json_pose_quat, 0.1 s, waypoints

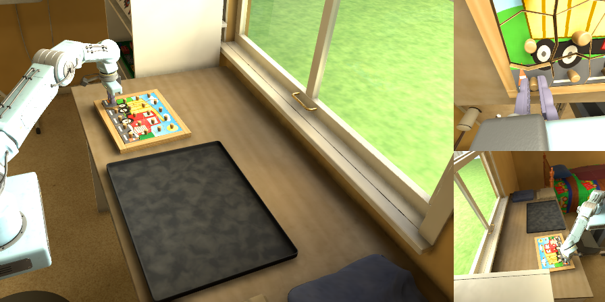R 489 562 811, 0 0 -100, 17 -98 0, 13. Base. Camera 254 -912 1689, 37 70 -61, 91 -41 7
{"arm": {"position": [0.489, 0.562, 0.811], "rotation": [0.000, -0.996, -0.087, 0.000], "gripper": 0.013}, "base": [0.000, 0.000, 0.000]}

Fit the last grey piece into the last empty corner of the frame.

{"arm": {"position": [0.488, 0.562, 0.803], "rotation": [0.001, -0.996, -0.091, 0.003], "gripper": 0.010}}
